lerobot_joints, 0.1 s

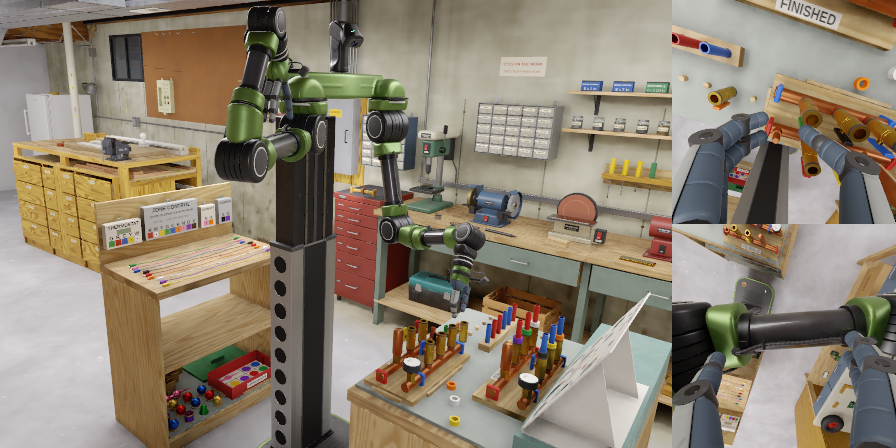R joints 69 80 130 1 110 -1, 144 -381 1642, 0 1 -100, 39 -92 -1, 126, tips 0 -75 146, 12 74 147, -12 74 147. L joints -15 7 99 33 -89 121, 502 49 1047, -2 5 -100, 19 -98 -5, 33, tips 0 25 145, 12 -25 146, -12 -25 146. Torso joints 839. Base. Camera 1153 -1351 1733, -61 74 -27, 77 64 3
{"right_j1.pos": 68.6, "right_j2.pos": 79.6, "right_j3.pos": 130.1, "right_j4.pos": 0.7, "right_j5.pos": 110.2, "right_j6.pos": -0.9, "right_grip.pos": 100, "right_thumb_x.pos": 0.0, "right_thumb_y.pos": -74.9, "right_thumb_z.pos": 145.6, "right_index_x.pos": 11.5, "right_index_y.pos": 73.6, "right_index_z.pos": 146.7, "right_middle_x.pos": -11.5, "right_middle_y.pos": 73.6, "right_middle_z.pos": 146.7, "left_j1.pos": -15.0, "left_j2.pos": 7.4, "left_j3.pos": 98.9, "left_j4.pos": 33.1, "left_j5.pos": -88.7, "left_j6.pos": 120.6, "left_grip.pos": 26, "left_thumb_x.pos": 0.0, "left_thumb_y.pos": 24.8, "left_thumb_z.pos": 144.8, "left_index_x.pos": 11.5, "left_index_y.pos": -25.0, "left_index_z.pos": 146.2, "left_middle_x.pos": -11.5, "left_middle_y.pos": -25.1, "left_middle_z.pos": 146.5, "t1.pos": 838.9, "forward.pos": 0.0, "left.pos": 0.0, "turn_left.pos": 0.0}

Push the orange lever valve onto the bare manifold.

{"right_j1.pos": 68.6, "right_j2.pos": 79.6, "right_j3.pos": 130.0, "right_j4.pos": 0.7, "right_j5.pos": 110.2, "right_j6.pos": -0.9, "right_grip.pos": 100, "right_thumb_x.pos": 0.0, "right_thumb_y.pos": -74.8, "right_thumb_z.pos": 145.6, "right_index_x.pos": 11.5, "right_index_y.pos": 73.6, "right_index_z.pos": 146.8, "right_middle_x.pos": -11.5, "right_middle_y.pos": 73.6, "right_middle_z.pos": 146.8, "left_j1.pos": -6.2, "left_j2.pos": 3.1, "left_j3.pos": 100.7, "left_j4.pos": 36.6, "left_j5.pos": -91.8, "left_j6.pos": 111.0, "left_grip.pos": 28, "left_thumb_x.pos": 0.0, "left_thumb_y.pos": 27.1, "left_thumb_z.pos": 145.1, "left_index_x.pos": 11.5, "left_index_y.pos": -25.8, "left_index_z.pos": 146.2, "left_middle_x.pos": -11.5, "left_middle_y.pos": -25.5, "left_middle_z.pos": 146.5, "t1.pos": 838.9, "forward.pos": 0.1, "left.pos": 0.1, "turn_left.pos": 0.0}
